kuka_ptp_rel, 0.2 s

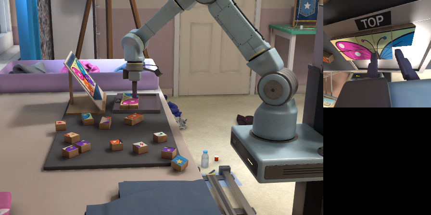R joints 36 36 14 98 -14 58 -36, 533 -207 53, 2 17 -99, -9 -98 -17, 37. Torso joints 375. Camera 625 1346 482, -12 -95 -30, -99 12 1

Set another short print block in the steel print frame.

PTP_REL {A1 -0.15, A2 -1.36, A3 0.10, A4 -0.76, A5 -0.51, A6 2.48, A7 -0.47}
GRIP(44.1)
